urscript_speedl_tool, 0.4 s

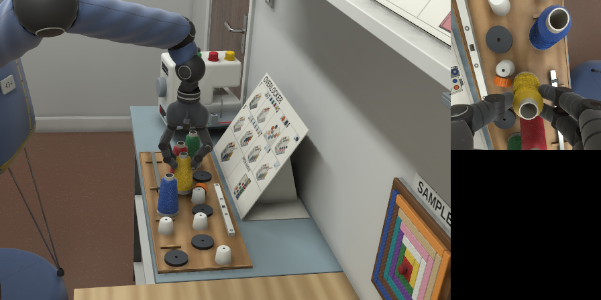R -50 794 1518, -1 100 0, -100 -1 4, 31, tips 0 -27 176, 15 27 177, -15 27 178. Base. Camera 905, 3 45 89, 100 -8 0

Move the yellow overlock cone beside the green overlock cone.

speedl(in_tool([-0.030, 0.010, -0.187, 0.00, 0.00, 0.00]), a=5)
rq_move(227)
set_thumb([0.000, 0.000, 0.000])
set_index([0.000, 0.000, 0.000])
set_middle([0.000, 0.000, 0.000])
set_base([0.000, 0.000, 0.000])
